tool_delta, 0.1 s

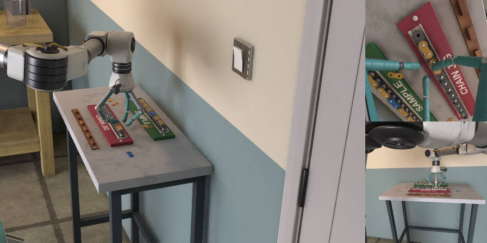R -174 752 1627, 0 100 -1, -78 0 62, 28, tips 0 -21 167, 18 9 160, -18 10 167. Base. Camera 756, 1 40 92, 100 -3 0

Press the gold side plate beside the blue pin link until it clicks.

R500499512500500500503t500500500i502504514m501499500 B500500500
